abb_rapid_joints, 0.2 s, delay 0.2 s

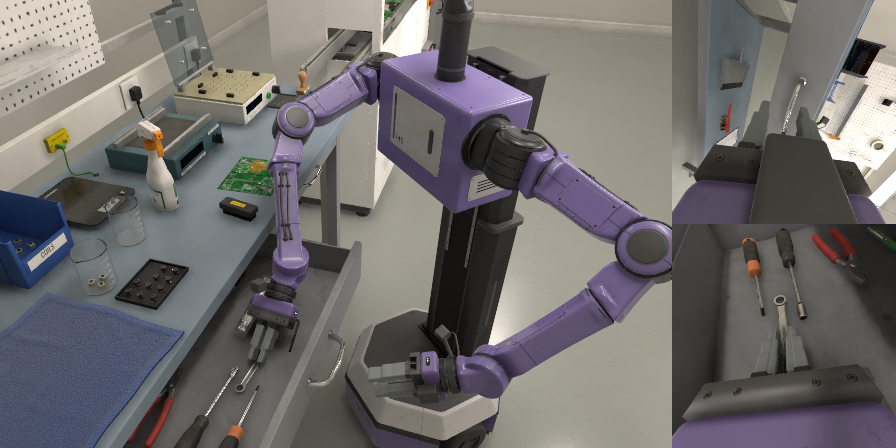R joints 83 -7 50 64 6 27 101, 602 161 21, 62 54 -57, 65 -76 0, 12. L joints 102 100 29 111 -149 32 104, 427 358 57, 78 -54 -31, 29 -13 95, 40. Torso joints 728. Camera 780 882 907, -36 -71 -60, -89 46 -1
T_ROB_R: MoveAbsJ [83.1,-7.0,49.6,63.9,5.6,26.6,100.6], vmax, fine, tool0;
T_ROB_R: g_MoveTo 12.5;
T_ROB_L: MoveAbsJ [101.7,100.3,29.2,111.3,-148.8,31.9,104.1], vmax, fine, tool0;
T_ROB_L: g_MoveTo 40.4;
Set_torso [727.9];

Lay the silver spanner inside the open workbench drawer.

T_ROB_R: MoveAbsJ [82.8,-7.2,49.6,63.5,5.7,26.5,100.6], vmax, fine, tool0;
T_ROB_R: g_MoveTo 0.0;
